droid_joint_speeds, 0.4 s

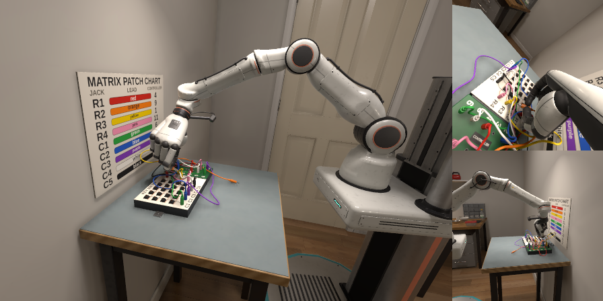R joints 12 48 70 -116 -74 79, 761 -8 72, 21 -2 -98, 9 100 0, 0, tips 25 52 155, 27 76 158, 9 64 89, -15 61 79, -31 60 72. Torso joints 516. Base. Camera 557 677 413, 0 -94 -34, -100 -3 9

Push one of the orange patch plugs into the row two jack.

[0.05, -0.36, 0.76, 0.49, 0.70, -1.26, 1.00, 0.002, 0.008, -0.004, 0.001, -0.006, -0.004, 0.000, 0.000, 0.000, 0.000, 0.000, 0.000, 0.000, 0.000, 0.000, 0.000, 0.000, 0.000, 0.000]
